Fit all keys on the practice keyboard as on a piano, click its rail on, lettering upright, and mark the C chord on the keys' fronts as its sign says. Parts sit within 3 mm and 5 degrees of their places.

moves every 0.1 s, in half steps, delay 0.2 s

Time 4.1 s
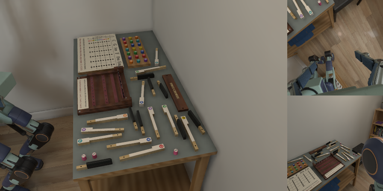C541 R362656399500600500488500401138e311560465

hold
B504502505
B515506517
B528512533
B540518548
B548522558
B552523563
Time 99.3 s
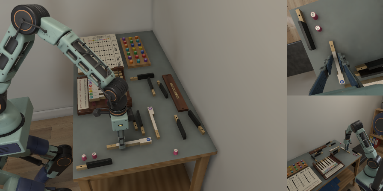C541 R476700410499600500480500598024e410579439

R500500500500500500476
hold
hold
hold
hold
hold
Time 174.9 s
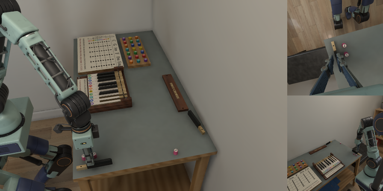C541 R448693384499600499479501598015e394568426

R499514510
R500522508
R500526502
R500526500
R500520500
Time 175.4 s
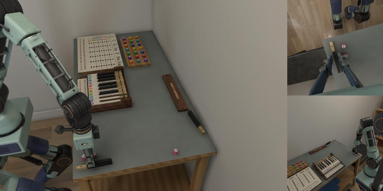C541 R448697385499600499479501598023e396569426

R500510502
hold
R500500500
hold
R500500498500500500477
hold
R500500500
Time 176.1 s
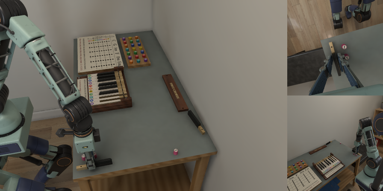C541 R448700386499600499479500598023e398570426

hold
hold
hold
R500498500
R500484500
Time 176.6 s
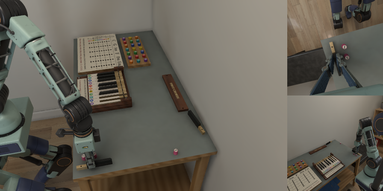C541 R448700385499600499479500598011e398570426

R500466502500498500500
R502440508500492500500
R503424518500482502500
R506422546500456502500
R510438577500428502500
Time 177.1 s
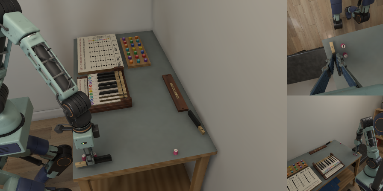C541 R448691387499600499474501597011e389566426

R513460595500412502500
R515480601502406502500
R517492601502404502500
R515498601502404502500
R513502601504408502500
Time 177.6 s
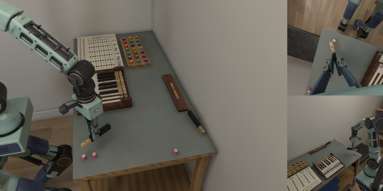C541 R452678409499600498416500555011e380562428

R515502603504406502500
R517500603504404502500
R515500599502406502500
R515500599504406500500
R515500603504404502500
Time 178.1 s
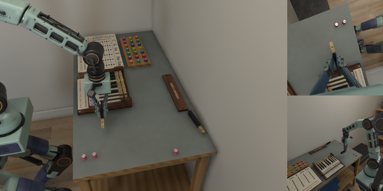C541 R456679437498600498405497469011e383564434

R515500603504404502500
R515502603504404502500
R515504601504404502500
R515508599506408500500
R512516583504424500500
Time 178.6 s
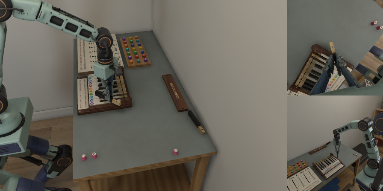C541 R460679465497600498466497406011e390568441

R509522563504442500500
R504524536504466500500
R501522512502486500500
R500514500
hold
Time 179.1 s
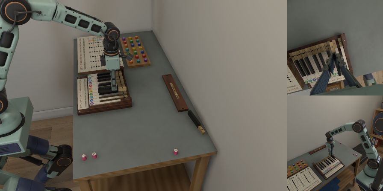C541 R463684482496600499521500402011e397573446

R500500500
hold
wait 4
R502504500
R502508500
R500510500
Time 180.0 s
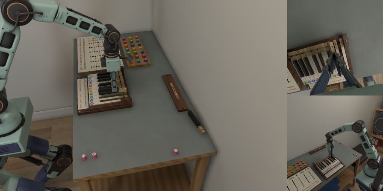C541 R463685482497600499521500402011e397573446

R500510500
R500510500
R500510500
R500510500
R500510500
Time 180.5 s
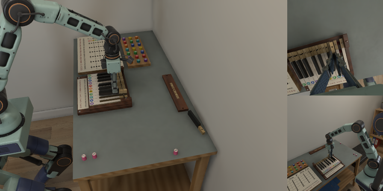C541 R463688482496600499521500402011e398574446

R500510500
R500510500
R500510500
R500510500
R500510500
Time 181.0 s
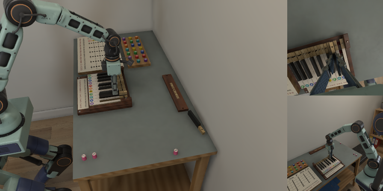C541 R463691482496600499521500402011e400574447

R500510500
R500510500
hold
R500502500
hold
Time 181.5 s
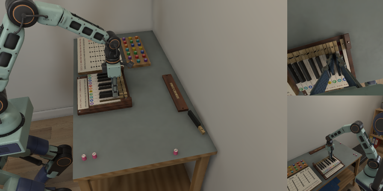C541 R463694482497600499521500402011e400575447

hold
R500502500500500500510
R500500500500500500504
hold
R500500500
R500492498
